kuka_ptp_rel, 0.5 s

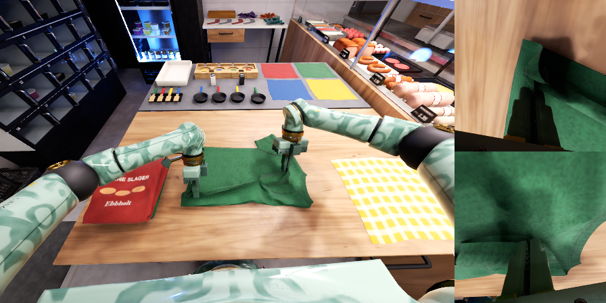R joints 79 41 -90 82 -122 114 -3, 445 -251 854, -42 3 -91, 9 -99 -8, 3. L joints 66 21 -80 85 133 -126 -164, 374 89 833, -52 3 -86, 85 -5 -52, 3. Torso joints 321. Base. Head -4 52. Camera 148 -5 1351, 62 -4 -78, -7 -100 0

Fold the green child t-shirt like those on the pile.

R: PTP_REL {A1 -0.39, A2 0.13, A3 -0.03, A4 0.39, A5 -0.30, A6 -0.52, A7 0.57}
R: GRIP(0.0)
L: GRIP(0.0)
